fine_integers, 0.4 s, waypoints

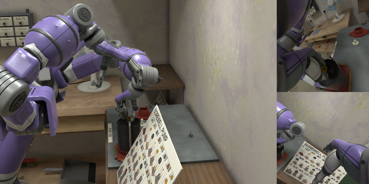R 379 -243 393, 0 0 -100, 100 0 0, 96, tips 15 -12 123, 21 106 124, 4 106 125, -13 107 122. L 418 15 166, -1 0 -100, 70 -72 0, 25, tips 15 -26 124, 23 -66 125, 7 -66 124, -10 -43 56. Base. Camera 344 -1233 707, 9 94 -33, 99 -10 -3
37858,-24267,39294,-22220,-22204,4,9600,1494,-1204,12306,2112,10565,12424,395,10633,12532,-1255,10669,12163,41817,1490,16604,-29123,-11780,131,2460,1511,-2629,12402,2332,-6601,12497,673,-6576,12396,-1029,-4272,5634,0,0,0

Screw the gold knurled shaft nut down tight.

37802,-24311,39236,-22219,-22200,-10,9600,1492,-1200,12307,2112,10562,12425,393,10631,12533,-1256,10666,12164,41859,1529,16431,-26460,-16941,47,2749,1471,-2580,12401,2326,-6643,12495,674,-6821,12496,-1027,-4049,6251,6,-43,2
